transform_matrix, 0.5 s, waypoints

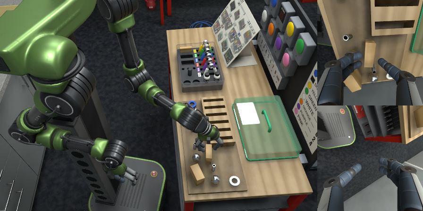R 170 -226 957, 35 -2 -94, 94 -4 35, 40, tips 0 -29 145, 12 28 146, -12 28 146. L 488 -3 953, 10 2 -100, 99 11 10, 36, tips 0 27 145, 12 -26 147, -12 -26 147. Base. Camera 468 -673 2077, -18 60 -78, 98 21 -6
right matrix: 0.047 0.936 0.348 0.170 0.999 -0.044 -0.016 -0.226 0.001 0.348 -0.937 0.957; gripper: 0.040; thumb: 0.000 -0.029 0.145; index: 0.012 0.028 0.146; middle: -0.012 0.028 0.146
left matrix: -0.114 0.989 0.098 0.488 0.993 0.113 0.018 -0.003 0.006 0.099 -0.995 0.953; gripper: 0.036; thumb: 0.000 0.027 0.145; index: 0.012 -0.026 0.147; middle: -0.012 -0.026 0.147
base: 0.000 0.000 0.000

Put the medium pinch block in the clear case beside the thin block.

right matrix: 0.047 0.936 0.348 0.170 0.999 -0.044 -0.016 -0.225 0.000 0.349 -0.937 0.957
left matrix: -0.122 0.987 0.108 0.490 0.993 0.122 0.008 -0.003 -0.005 0.108 -0.994 0.926; thumb: 0.000 0.027 0.146
